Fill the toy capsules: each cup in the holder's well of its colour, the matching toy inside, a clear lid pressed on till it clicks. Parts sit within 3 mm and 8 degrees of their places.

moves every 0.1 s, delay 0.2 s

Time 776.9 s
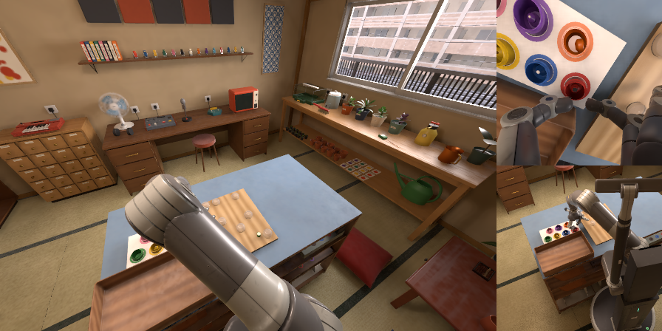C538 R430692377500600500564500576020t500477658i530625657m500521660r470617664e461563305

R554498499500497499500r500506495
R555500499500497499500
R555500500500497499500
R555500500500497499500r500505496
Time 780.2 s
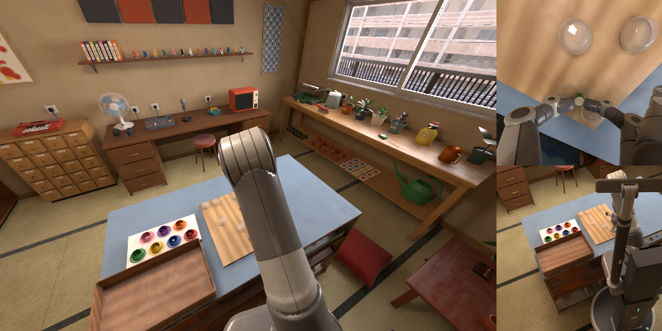C538 R512702377501600501550498586012t500481658i530625657m500517660r470624657e499549326

Ri500496504r500494505
Rt500502499i500494505m500496499r500494505
Ri500492506m500497499r500495504
Rr500494504
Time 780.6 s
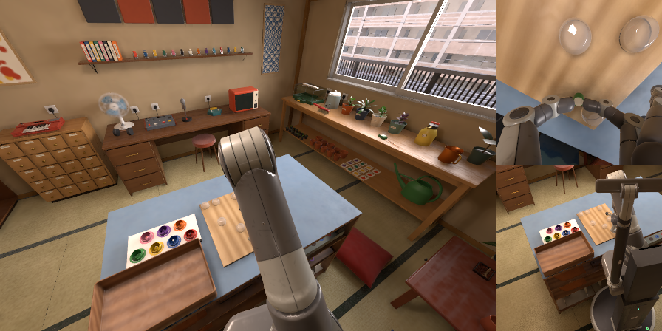C538 R512702377501600501550498586012t500480658i530622659m500516660r470621660e499549326

Ri500494504r500494504
R500499500i500496503
R500495500
R500490500i500498502r500498502
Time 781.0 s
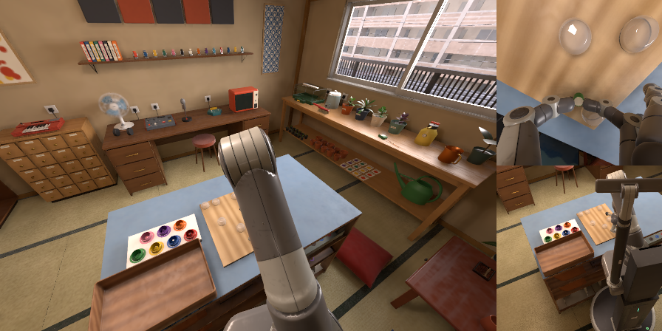C538 R512702377501600501550498586012t500480658i530614665m500516660r470614665e499549326

R495482499
R489475498500501500500
R476472495500502500500
R464474493500503499500
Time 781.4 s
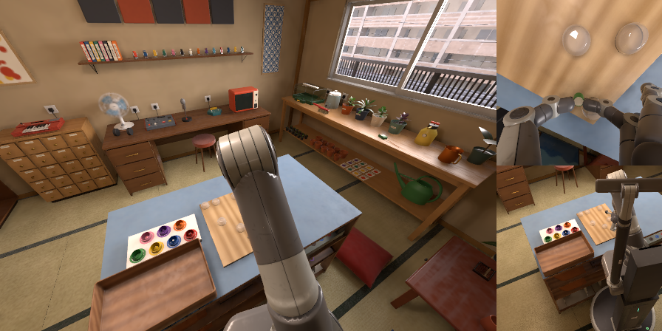C538 R510696377501600502551498586012t500480658i530611667m500516660r470612667e498547322

R456479492499504499500
R451485491499506500500
R450490491500506500500
R449493491500506500500e476504481
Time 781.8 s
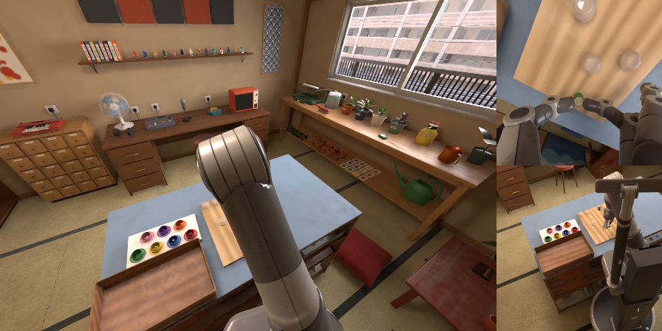C538 R494686374501600502555498583012t500480658i530611668m500516660r470611667e493542310

R448497490500507500500
R449500490500507500500
R449500491500506500500
R449500491499506501500
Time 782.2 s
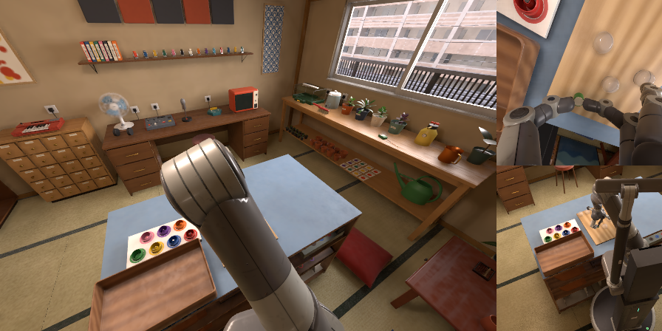C538 R472683370502600502564498577012t500480658i530611668m500516660r470611667e483543301

R449500490500507501500
R450500490500507500500
R449500490500506500500
R449500491500506501500
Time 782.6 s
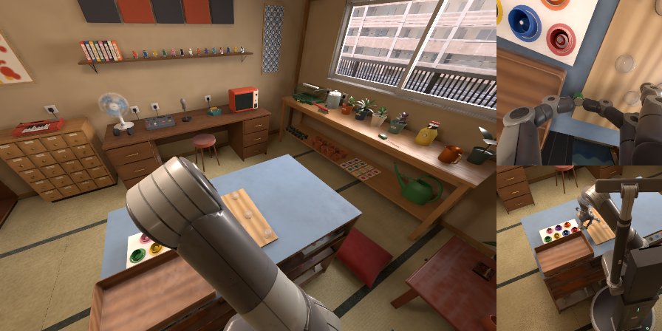C538 R449683365502600501572498570012t500480658i530611668m500516660r470611667e473547296

R449500491500506501500
R450500491500507501500
R449500491500507501500
R449500490500506501500
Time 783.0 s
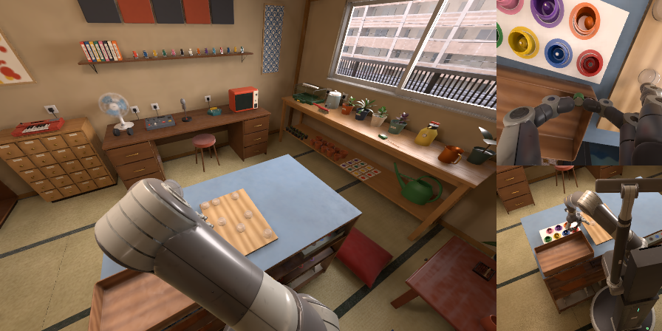C538 R426683361502600501578498562012t500480658i530611668m500516660r470611667e463554291

R450500490500506500500e478523491
R450501491500507501500e478526492
R449502491500507501500e481527496
R450503491500506501500
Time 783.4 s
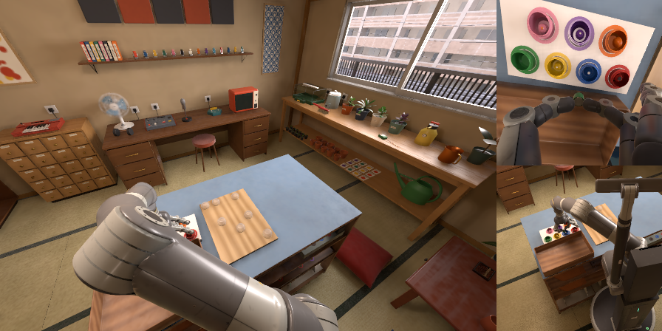C538 R404683357503600501584497554012t500480658i530611668m500516660r470611667e454564287

R451506491500505501500
R454511491500505501500
R463515494500504501500
R474517496500503501500
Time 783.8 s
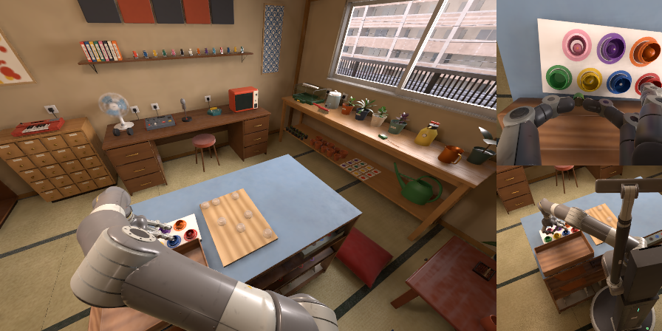C538 R382685353503600500589498546012t500480658i530611668m500516660r470611667e445577287

R486514498
R494509499
R499505500
R501503501
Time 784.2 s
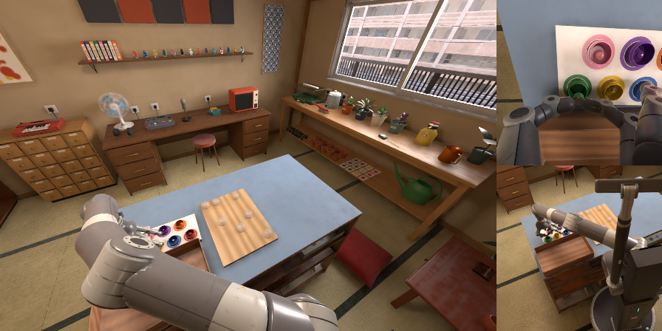C538 R372691351503600500591498542012t500480658i530611668m500516660r470611667e441589289

hold
R500500500
hold
R500499500501501500500
hold
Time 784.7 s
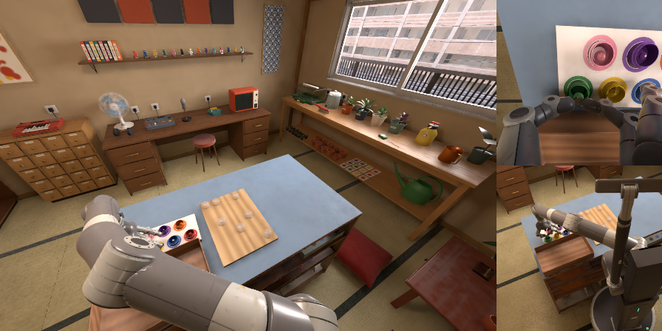C538 R372693351502600500591498542012t500480658i530611668m500516660r470611667e440590289

R500500500500500500500
hold
R501503501
R501506500
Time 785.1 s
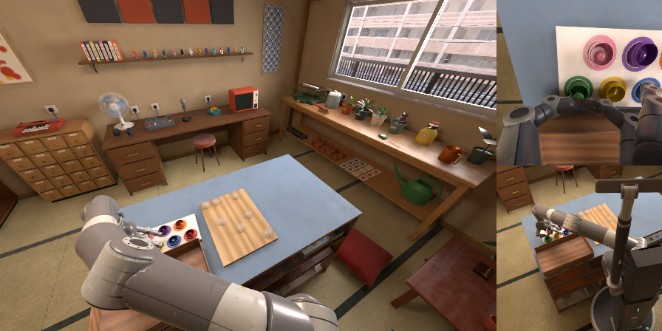C538 R372692351502600501591498541012t500480658i530611668m500516660r470611667e440590289

R501511500
R500513500
R500510501
R500506500
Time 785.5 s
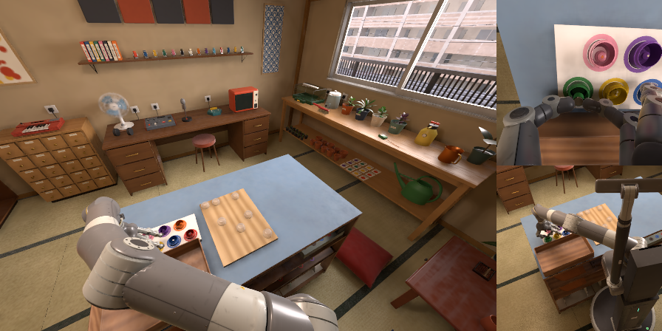C538 R372695351502600501591498542012t500480658i530611668m500516660r470611667e440591290

R501503500
Rt500502499m500498499
Rt500501500m500499500
Rt500499500m500501500
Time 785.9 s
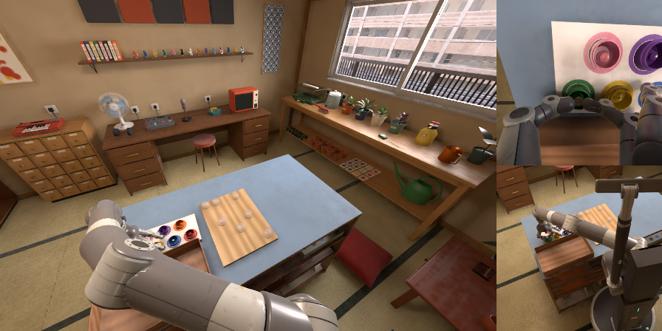C538 R372699351502600501591498542012t500480658i530611668m500516660r470611667e439593290

R500500500t500497500m500502500
Rt500496500m500504500
Ri500506496m500505500r500506496
Ri500510493r500509493
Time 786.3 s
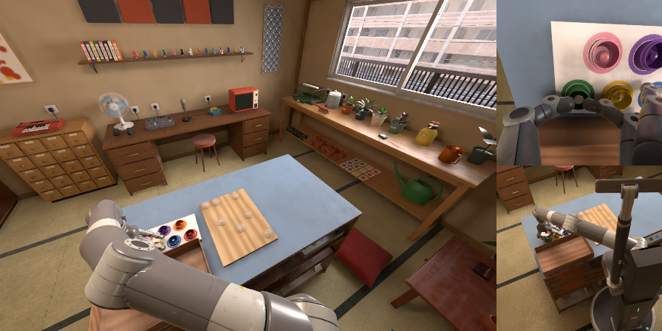C538 R372699351502600501591498542013t500480658i530611668m500516660r470611667e439593290

Ri500510492r500510492
Rr500508494
Ri500505496r500505496
Ri500505496
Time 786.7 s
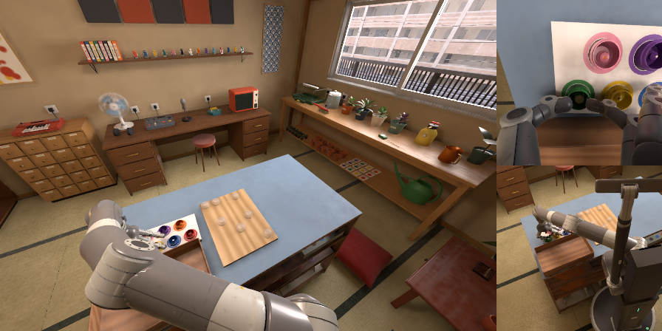C538 R372699351502600501591498542021t500477658i530619662m500521660r470619661e439593290

Rr500501499
Ri500502498
R500499500i500502498
R500496500
R500492500i500503497
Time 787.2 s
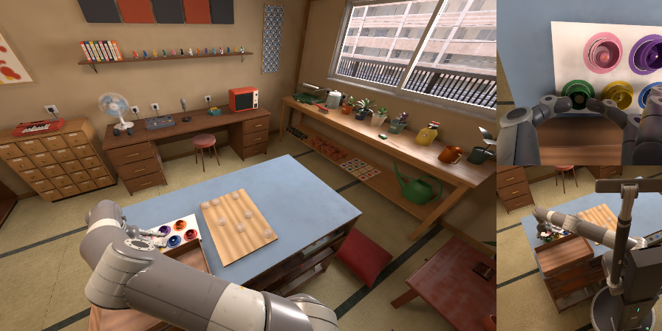C538 R372699351502600501591498542022t500476658i530623659m500521660r470624657e439593290

R500486500
R498480499
R492476495
R486476492
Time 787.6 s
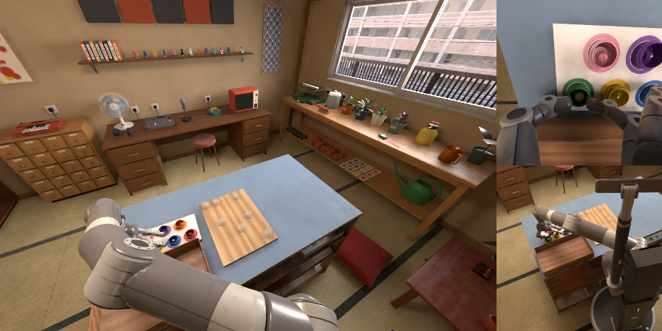C538 R372695351502600501591498542022t500476658i530622659m500521660r470624657e440591290

R483485491
R484495492
R488501494
R492500496
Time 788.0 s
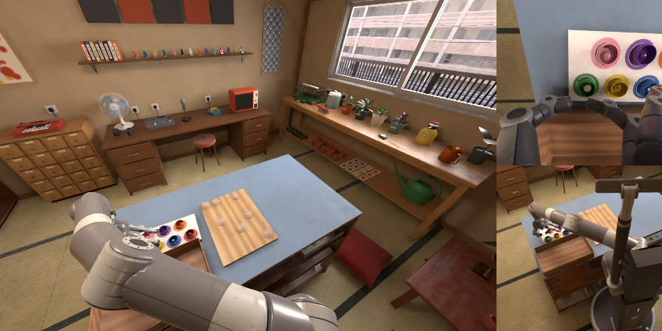C538 R366686348502600501591498542022t500476658i530622659m500521660r470625657e440590289

hold
hold
R500500500
hold
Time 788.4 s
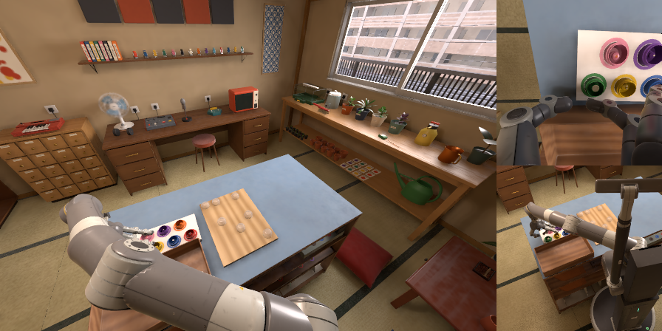C538 R363686347502600501591498542022t500476658i530622659m500521660r470625657e439593290

hold
Rt500493508m500508507
Rt500474518m500529518
Rt500448520m500547519
Rt500445511m500554510
Rt500455501
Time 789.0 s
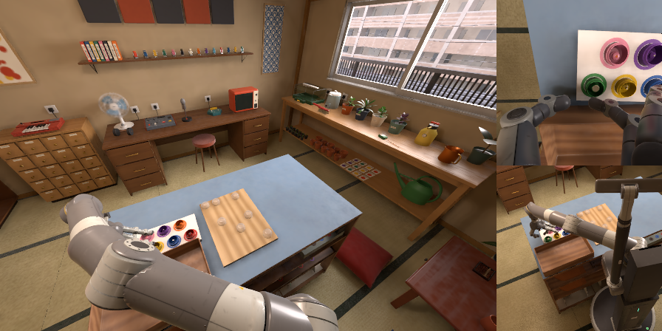C538 R363686347502600501591498542039t500469666i530622659m500531669r470625657e439593290

Rt500475496m500524497
Rt500488497
hold
hold
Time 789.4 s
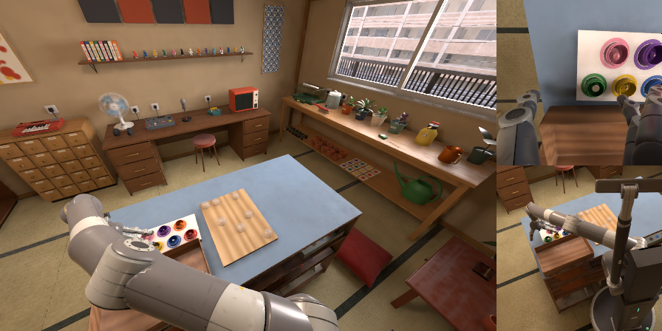C538 R363686347502600501591498542150t500412678i530622659m500585679r470625657e439593290

R498499499499500501500
R494499497499500503500
R489500494498500505500
R486500492497500507500
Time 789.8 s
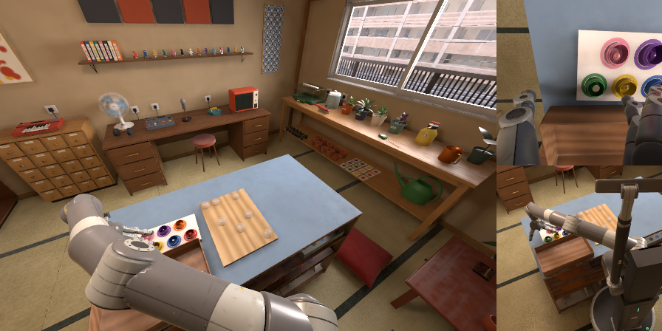C538 R362686346501600500591499542152t500408676i530622659m500591678r470625657e439593290

R485502493497500507500
R487503493497500506500
R491504495498500505500
R496503498
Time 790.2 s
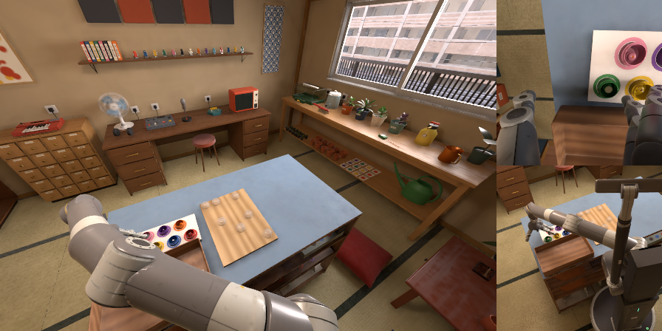C538 R356686343493600496591508541152t500407676i530622659m500591678r470625657e439592291

R499502500
R500501500499500501500
R500501500
hold
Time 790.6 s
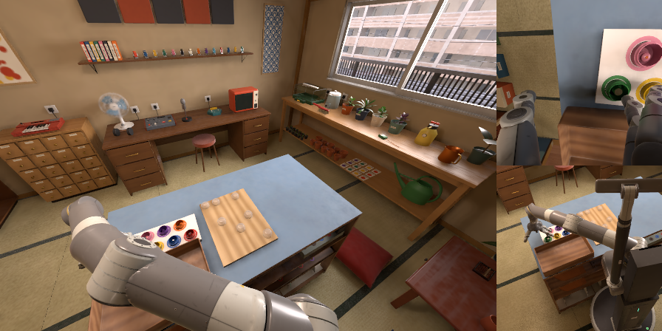C538 R354688342488599495590513541152t500407676i530622659m500591678r470625657e439593291

hold
R500503500
R500506500
R499511500
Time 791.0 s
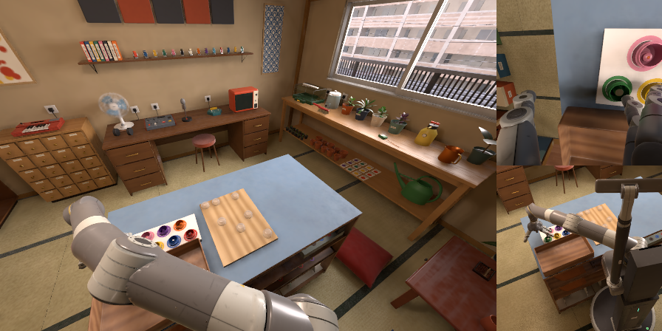C538 R354688342488599494590514541152t500407676i530622659m500591678r470625657e440592291

R499513500
R500511500
R501506500
R501503500
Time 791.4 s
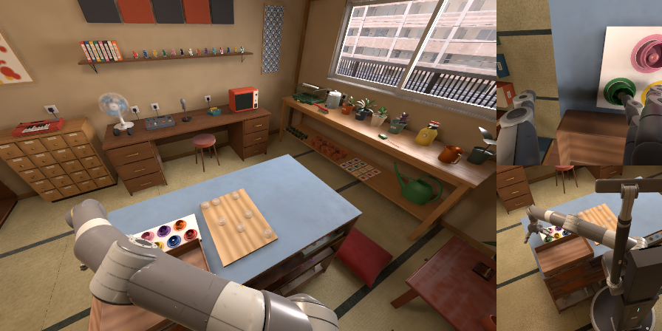C538 R353693342488599494590514541152t500407676i530622659m500591678r470625657e439595292

R500502500
R499501500
R499501500m500499500
R498501500
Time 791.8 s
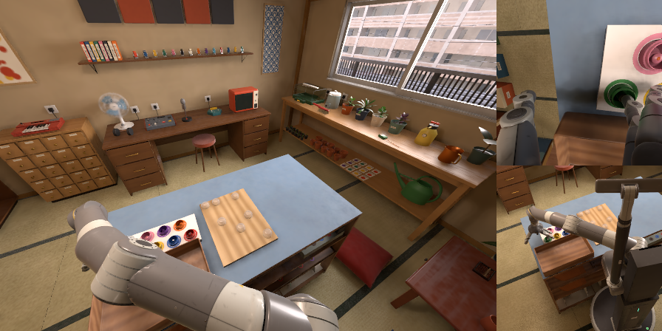C538 R353694342488599494590514541152t500407676i530622659m500591678r470625657e439596292

R498500500
hold
Rm500498501
R500497500
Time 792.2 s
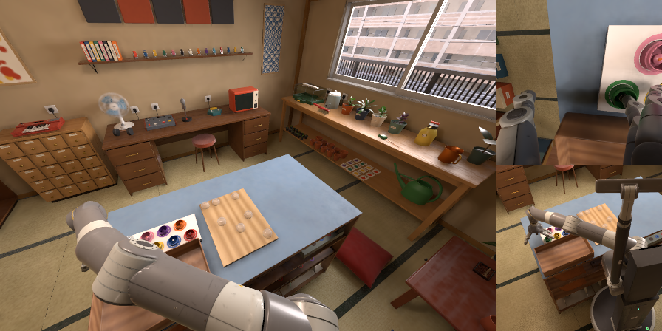C538 R353695342488599494590513541152t500407676i530622659m500592677r470625657e439597292

R500493500m500498501
R500488500
R500486500m500501500
R500489500m500501500
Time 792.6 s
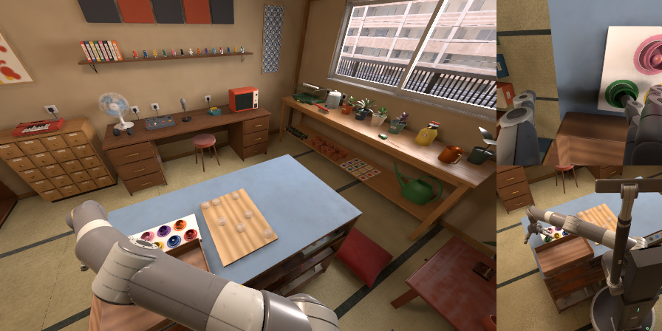C538 R353693342488599494590514541152t500407676i530622659m500590678r470625657e439596292

R500492500
hold
R500498500
hold
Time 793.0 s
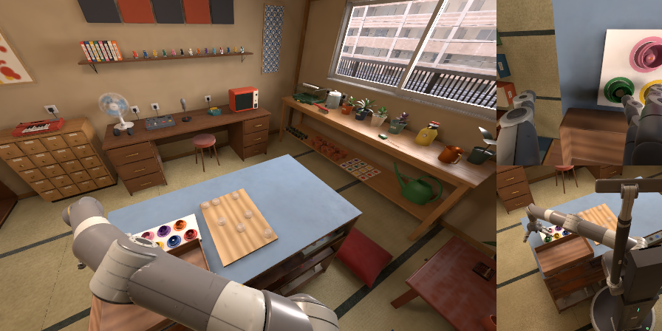C538 R352688342488599494590514541152t500407676i530622659m500591678r470625657e440594292

hold
hold
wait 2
R500496500
R501491501
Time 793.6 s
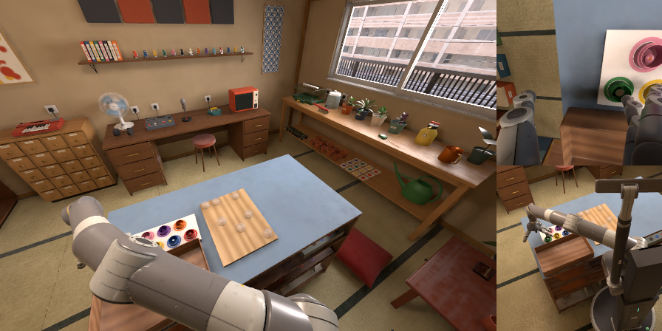C538 R352688342488599494590514541152t500407676i530622659m500591678r470625657e440594292

R502486509501498500500
R503485520500495500500
R505491532500491500500
R507499540500488500500
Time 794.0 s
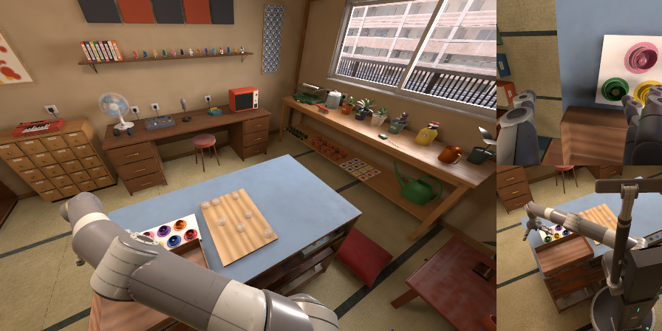C538 R353683345488599494589514543152t500407676i530622659m500591678r470625657e440592293

R505507531499491500500
R503513517499495500500
R501513506
R500509501
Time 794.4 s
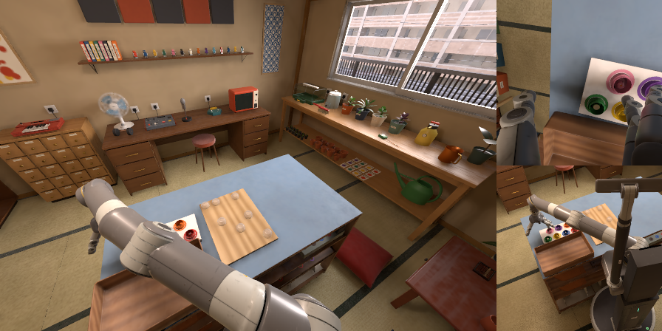C538 R355684358489599492582514555152t500407676i530622659m500591678r470625657e442601306

R500505501
R501503501
R500501500
hold
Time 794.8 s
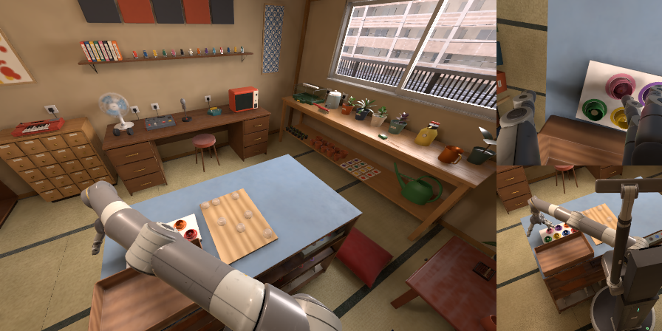C538 R355688359489599492582514556152t500407676i530622659m500591678r470625657e442605308

hold
hold
R500503500
R500507500
R500511500
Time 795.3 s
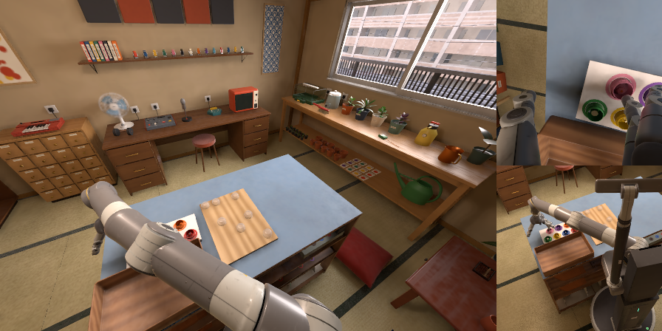C538 R355688359489599492582514556152t500407676i530622659m500591678r470625657e442605308

R500513500
R500510500
R500506500
R500503500
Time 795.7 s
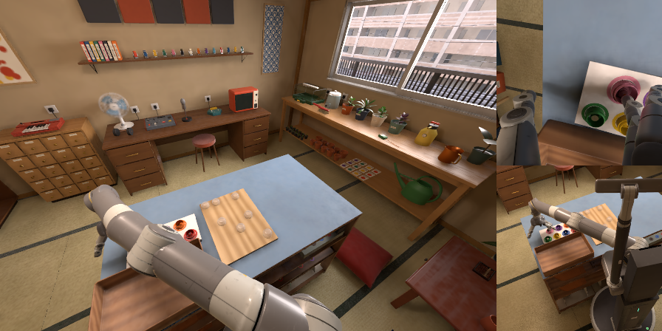C538 R355693359489599492582514556152t500407676i530622659m500591678r470625657e442607308

R500502500
hold
R500501501
R499500501
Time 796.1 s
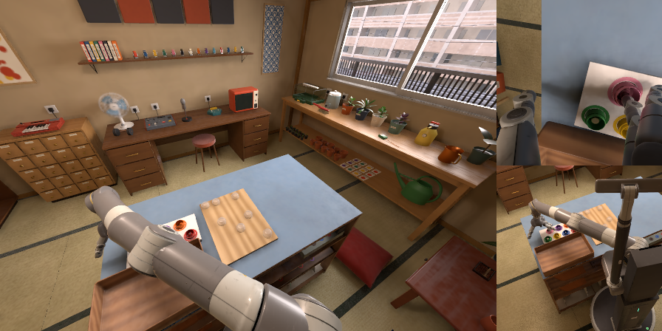C538 R355694359489599492582514556152t500407676i530622659m500591678r470625657e442608309

R499500502m500499500
hold
R499500501
hold
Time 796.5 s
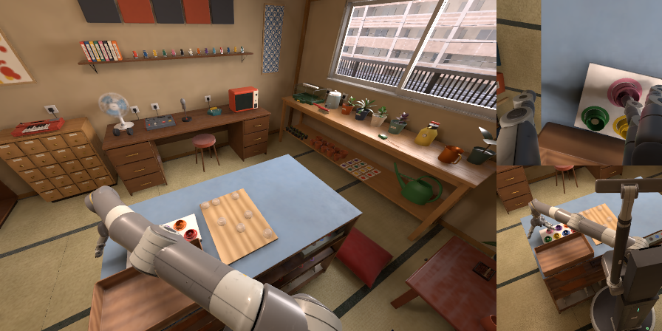C538 R354694360489599492582513556152t500407676i530622659m500591678r470625657e442610309

hold
R500497500
R500493500
R500489500
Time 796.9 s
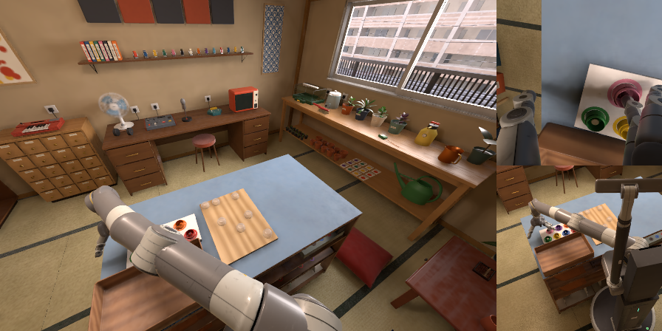C538 R354694360489599492582513556152t500407676i530622659m500590678r470625657e442611310

R500486500
R500487500
R500492500
R500497500
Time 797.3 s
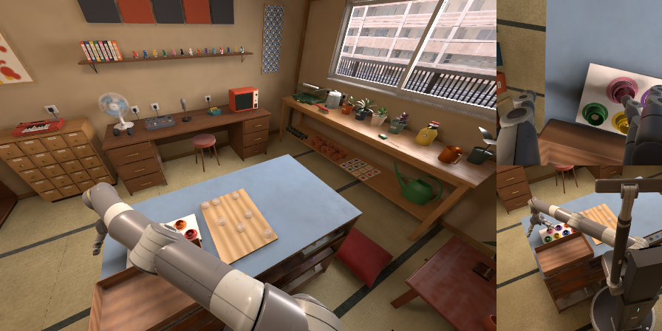C538 R354689360489599492582514556152t500407676i530623659m500590678r470625657e442608310

hold
hold
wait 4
R501495500
R502490500
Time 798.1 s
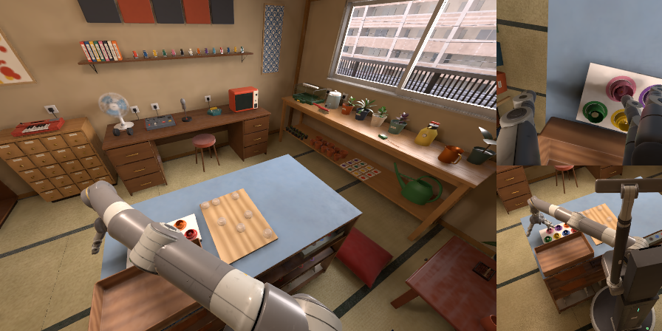C538 R354688360489599492582514556152t500407676i530623659m500590678r470625657e443608310

R509486503500499500500
R519485507500497500500
R532490512500496500500e506461488
R542496516500495500500e509461490
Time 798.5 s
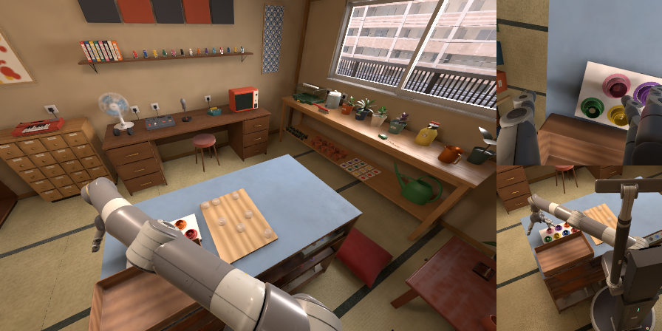C538 R357684361489599492581514557152t500407676i530623659m500590678r470625657e443603309

R548499519500494500500e512464496
R549499519500494499500
R548499519500494499500
R544501517500494499500
